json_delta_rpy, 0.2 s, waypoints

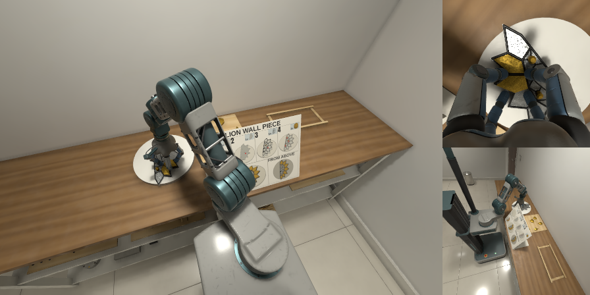R 524 241 49, -6 8 -99, 100 3 -6, 52, tips 0 -36 157, 35 0 158, 0 35 157, -35 0 157. Base. Camera 12 141 741, 59 -19 -79, -30 -95 0

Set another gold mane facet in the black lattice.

{"arm": {"position": {"x": 1.1, "y": -6.5, "z": 14.9}, "rotation": {"roll": 0.0, "pitch": 0.0, "yaw": -0.5}, "thumb": {"thumb_x": 0.0, "thumb_y": -0.1, "thumb_z": 0.0}, "index": {"index_x": -0.8, "index_y": 0.0, "index_z": -0.4}, "middle": {"middle_x": 0.0, "middle_y": -0.1, "middle_z": 0.1}, "ring": {"ring_x": 0.3, "ring_y": 0.0, "ring_z": -0.1}}}
